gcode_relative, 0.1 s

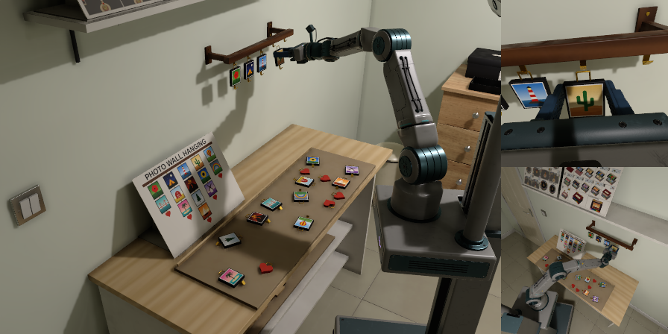R 543 -598 493, 89 -41 -18, -42 -91 0, 57. Base. Camera 388 1290 1061, 13 -85 -50, -99 -14 -1

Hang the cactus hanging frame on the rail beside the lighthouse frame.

G91 G1 X3.3 Y-1.1 Z2.5 A0.0 B0.0 C0.0 S48.8
